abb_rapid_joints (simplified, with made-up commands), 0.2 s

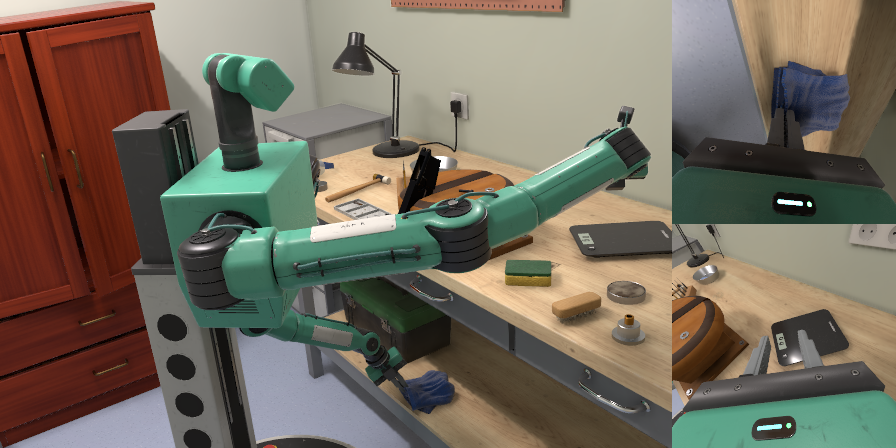R joints 94 -3 -83 39 -46 57 -56, 762 207 1034, 4 86 -50, 100 -5 0, 40. L joints -24 -2 33 80 28 -31 -115, 256 484 296, 46 20 -87, 79 35 50, 3. Torso joints 497. Camera 521 -1220 1536, -22 90 -38, 98 19 -11
T_ROB_R: MoveAbsJ [94.4,-3.4,-82.5,39.0,-46.4,57.3,-56.1], v10, fine, tool0;
T_ROB_R: g_MoveTo 39.9;
T_ROB_L: MoveAbsJ [-24.0,-1.9,33.3,79.8,28.0,-30.7,-115.2], v10, fine, tool0;
T_ROB_L: g_MoveTo 2.7;
Set_torso [496.8];

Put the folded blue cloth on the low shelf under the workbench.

T_ROB_L: MoveAbsJ [-23.9,-1.5,32.8,78.3,28.7,-29.1,-115.6], v40, fine, tool0;
T_ROB_L: g_MoveTo 6.7;
